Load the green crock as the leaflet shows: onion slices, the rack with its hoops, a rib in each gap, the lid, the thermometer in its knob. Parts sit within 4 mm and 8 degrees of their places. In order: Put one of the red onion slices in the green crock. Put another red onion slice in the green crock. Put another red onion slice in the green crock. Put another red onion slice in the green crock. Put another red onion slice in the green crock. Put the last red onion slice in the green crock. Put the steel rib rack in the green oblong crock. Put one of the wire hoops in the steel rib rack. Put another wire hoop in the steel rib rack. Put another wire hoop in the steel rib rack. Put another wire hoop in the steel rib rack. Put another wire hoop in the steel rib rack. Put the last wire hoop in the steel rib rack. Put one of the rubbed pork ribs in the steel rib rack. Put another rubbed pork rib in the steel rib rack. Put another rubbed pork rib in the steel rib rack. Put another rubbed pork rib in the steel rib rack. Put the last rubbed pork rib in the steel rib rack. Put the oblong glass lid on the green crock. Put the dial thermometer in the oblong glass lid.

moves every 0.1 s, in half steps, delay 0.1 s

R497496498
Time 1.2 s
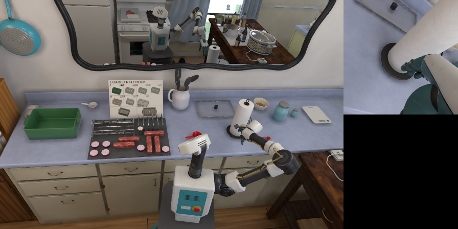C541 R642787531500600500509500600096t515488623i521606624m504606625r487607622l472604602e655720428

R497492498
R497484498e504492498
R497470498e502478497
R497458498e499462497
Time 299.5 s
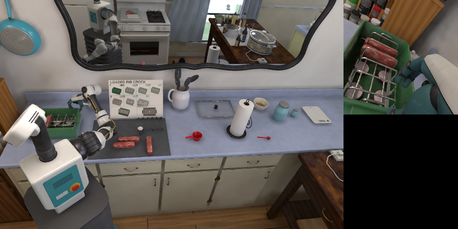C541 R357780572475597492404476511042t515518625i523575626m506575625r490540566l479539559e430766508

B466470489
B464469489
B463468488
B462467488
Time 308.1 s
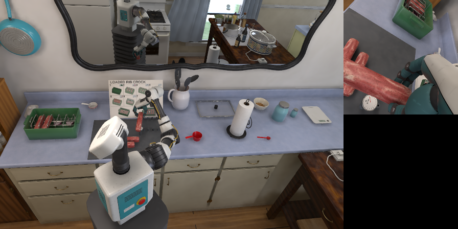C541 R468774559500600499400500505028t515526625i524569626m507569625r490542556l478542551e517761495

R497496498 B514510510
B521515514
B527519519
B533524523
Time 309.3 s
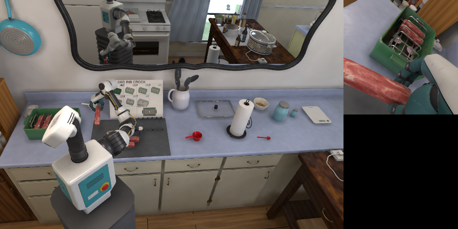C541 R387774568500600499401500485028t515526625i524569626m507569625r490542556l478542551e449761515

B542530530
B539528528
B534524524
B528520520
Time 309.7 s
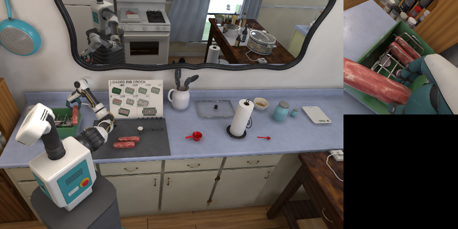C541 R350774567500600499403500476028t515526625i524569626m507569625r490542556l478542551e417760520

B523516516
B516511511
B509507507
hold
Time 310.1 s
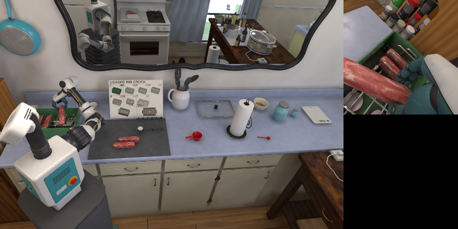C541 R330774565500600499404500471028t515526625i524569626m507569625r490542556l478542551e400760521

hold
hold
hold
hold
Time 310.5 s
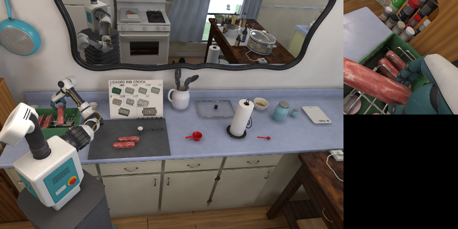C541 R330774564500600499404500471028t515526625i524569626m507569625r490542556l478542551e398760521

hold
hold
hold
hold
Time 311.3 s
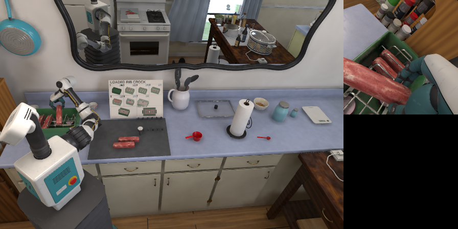C541 R325774566499600503403500475028t515526625i524569626m507569625r490542556l478542551e393761520

R422494531522522503500
R442494523518516503500
R470494511
R491494503
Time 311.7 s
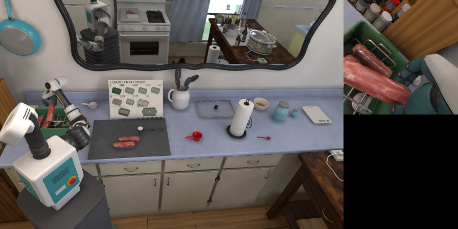C541 R310774574498599516401500488028t516526625i524569626m507568625r490542556l478542551e377762515

R501496498
R502496497502502501500
hold
hold
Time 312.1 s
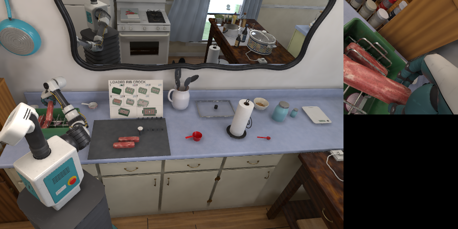C541 R309774575498598518401500490028t516526625i524569626m507568625r490542556l478542551e376762515

R499518497500498500500
R501542498501498498500
R501566498499498497500
R501572498
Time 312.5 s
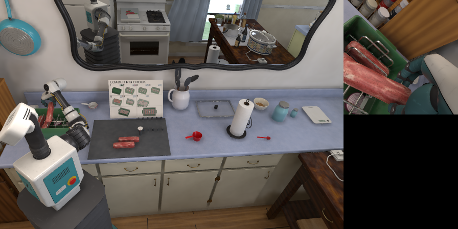C541 R309778575498598518401500489028t516526625i524569626m507568625r490542556l478542551e377764514

R502572497
R501560496
R501542496
R501528496
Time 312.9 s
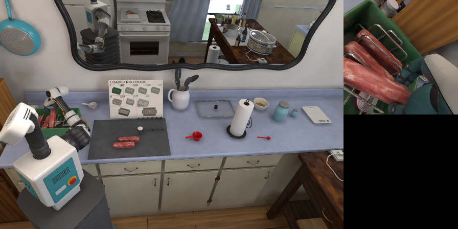C541 R309792575499598518401501489028t516526625i524569626m507568625r490542556l478542551e379769511

R502510497
hold
hold
hold
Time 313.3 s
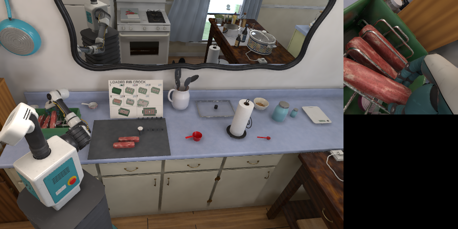C541 R309797575499598518401501489028t516526625i524569626m507568625r490542556l478542551e379770510

Rt504537484r500501499
R499496497t502522493i499488497m499490497
Rt500502500i500499500m500499500r500499500
Rt500498500i500502500m500502500r500499500
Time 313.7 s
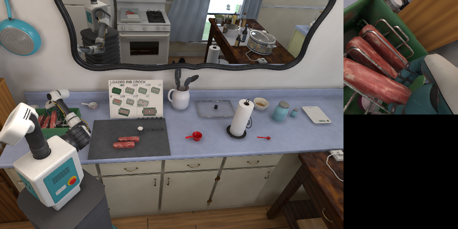C541 R309797575499598518401501489028t515525625i524569626m507569625r490543556l478542551e379770510

Rt500497500i500504500m500504500
Rt500493499i500507499m500507499r500499502l500499501
Ri499507499m500507499r500497503l501498503
Rt500497500i499506500m500502500r500499506l501498505
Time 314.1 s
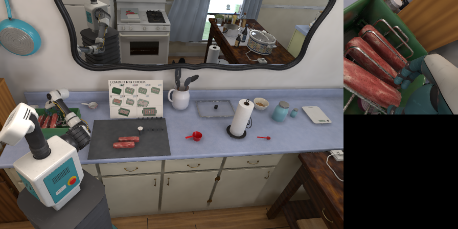C541 R309797575499598518401501489037t515521625i524573625m507573625r490542557l478541551e379770510

Rt500501500i500505500r500500504l501499505
R499490497r500500503l500500503
R499474497i500498500m499499500r500500502l500500502
R502454497i500496500r500500502l500500502
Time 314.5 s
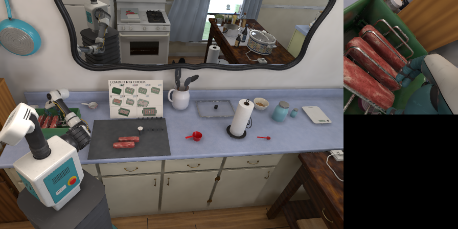C541 R309796575499598518401501489044t515518624i524579625m507575625r490540563l479540557e379770511

R502440497r500500502
R521438495498494499500r500500502
R556450490493486495500r500500502l500500501
R591466488488478492500
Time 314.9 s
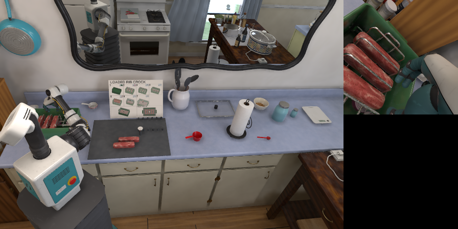C541 R310787575499598518401501488042t515519624i524575625m506575625r490540565l479539559e379767513

R611482484487472491500
R616492483484470491500
R617496481484470491500
R606496483484472491500
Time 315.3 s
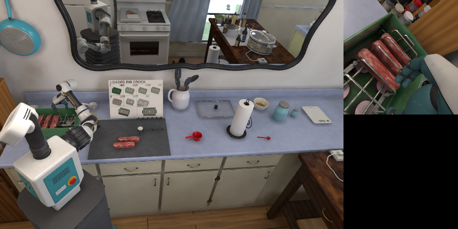C541 R330783572502599510404505471042t515519624i524575625m506575625r490540566l478539559e396763519

R586496484487478494500
R557498488491486496500
R530498492495492497500
hold
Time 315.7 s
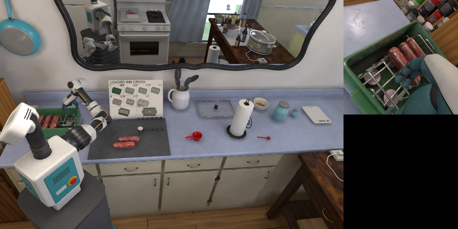C541 R347783570505600503410506457042t515519624i524575625m506575625r490540566l478539559e411757522

hold
hold
R480496484495498507500t500495500i500505500m500505500
R459494464493496514500t500483500i500517500m500517500
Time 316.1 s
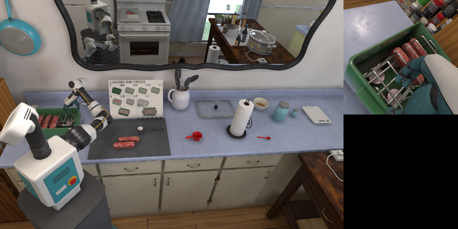C541 R348783569506600502411506455042t515519624i524575625m506575625r490540566l478539559e412757522

R435494446490494522500t500477500i500523500m500523500
R422494437487492525500i500517500
R414494431483490527500
R411494429483490527500
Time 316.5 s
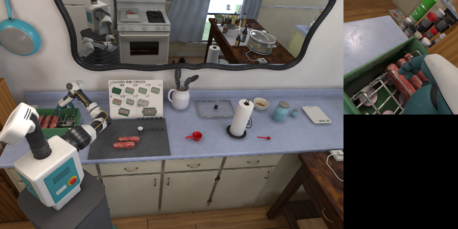C541 R337783561493600495413492452085t515497625i524598625m506597625r490540566l478539559e410760521

R411494429483490527500
R412496430483490527500
R411496431482490529500
R416498435483492527500
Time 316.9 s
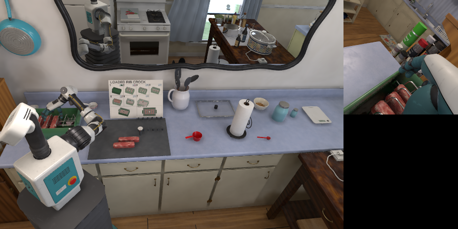C541 R319782547476596483420471448089t515495624i524599625m506599625r490540566l478539559e402767517

R434504447487494523500
R456512462490496515500
R478510480
hold
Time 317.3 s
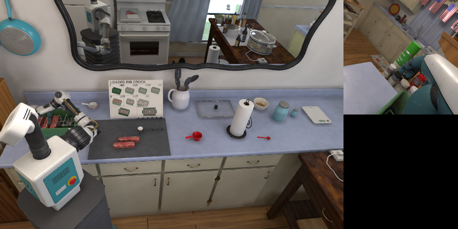C541 R305783536463589473428454448089t515495624i524599625m506599625r490540566l478539559e394772512

R499498497502500501500
hold
hold
R502496497
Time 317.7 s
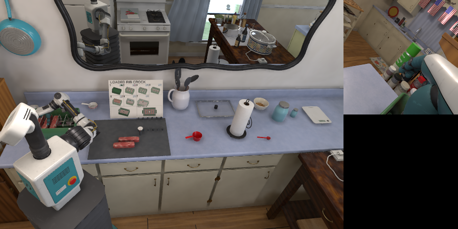C541 R303784535462588472429453448089t515495624i524599625m506599625r490540566l478539559e393773511

hold
R502510497
R501536496
R501560496
R501572496
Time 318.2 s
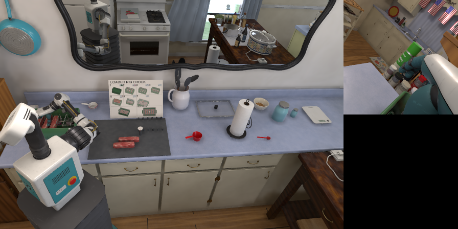C541 R304787535462588472429453448089t515495624i524599625m506599625r490540566l478539559e393774511

R501564496
R501548496
R501528498
R501510503
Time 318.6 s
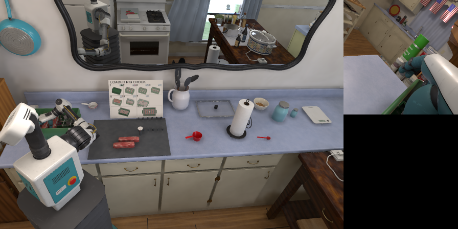C541 R304800535462588472429453448089t515495624i524599625m506599625r490540566l478539559e392777507

R500500507
R499496509
R498496506
hold
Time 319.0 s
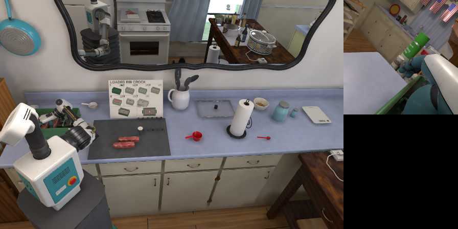C541 R303802537462588472429453448089t516495624i524599625m506599625r490540566l478539559e391777508

R499492497t499499500
R501484491
R502466489
R503444492
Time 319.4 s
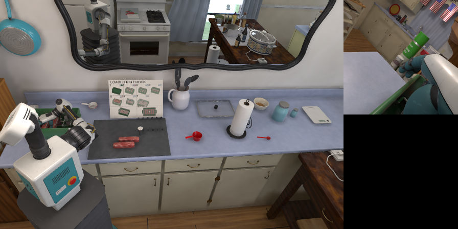C541 R303801537462588472429453448090t515494624i524599625m506599625r490540566l478539559e391776508

R501426496
R499418497500498500500
R499422497
R501436496
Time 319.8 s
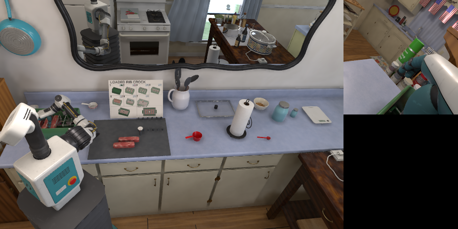C541 R303787536462588472429453447090t515494624i524599625m506599625r490540566l478539559e392773512

R501458496
R502478497
hold
hold
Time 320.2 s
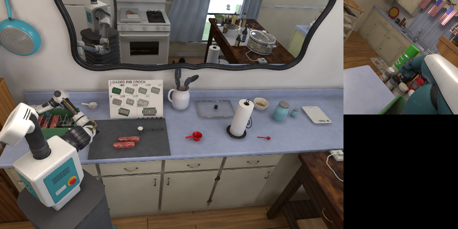C541 R303780536463588472429453447090t515494624i524599625m506599625r490540566l478539559e392771513

hold
R522496503502498497500t500512500i500488500m500488500
R547496513504496491500
R577496522506494485500t500510500i500489500m500488500
R593496528506494480500t500510500i500488500m500488500
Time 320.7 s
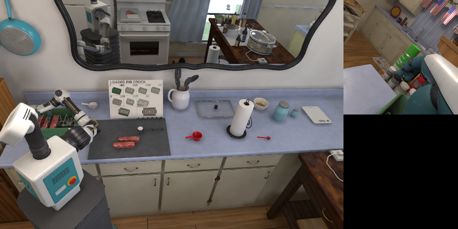C541 R308780538465590473428456446071t515503625i524589625m506590625r490540566l478539559e395770514

R602494529508492478500t500511500i500488500m500488500
R602494529508492478500t500509500i500495500m500495500
R600496528508492478500t500499500i500499500
R596496527508492478500t501507499i500494499m500495499r500500499l501500499
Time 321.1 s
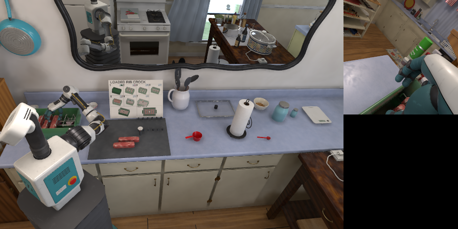C541 R327780544479595476426468441047t515515625i524577625m506577625r490540566l478539559e408763519

R581496524507492483500t500503500i500498500m500498500r499500500l501500500
R559496517505494486500t501511498i500495499m500494499r500500499l500500499
R532496507t499500500i500502500m500501500r500500501l500500501
R512498501
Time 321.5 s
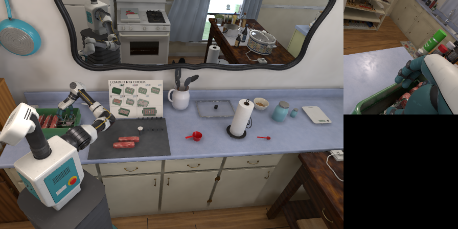C541 R344780549491597479426480436039t515520624i524574625m506574625r490540566l479539559e417756522

Ri500502501
Rt500498500
R499496497
B499500501
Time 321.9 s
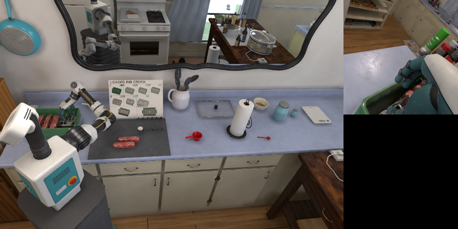C541 R345780550493598479426481436042t515519624i524575626m506575625r490540567l479539560e417756522

B495499504
B490498508
B484496512
B479495516
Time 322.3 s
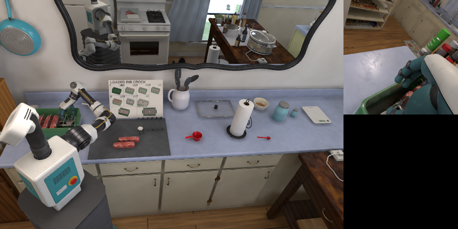C541 R345780549493598479427481435042t515518624i524575626m506575625r490540567l479539560e418756521

B473494520
B469493523
B465492527
B460490531
